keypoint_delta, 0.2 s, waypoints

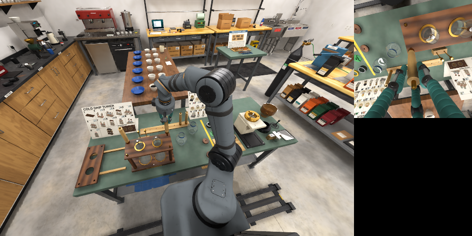R -71 564 502, -6 98 19, -72 9 -69, 29. Base. Camera 952, 0 73 68, 100 0 0

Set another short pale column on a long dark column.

R499515501490501490510499510
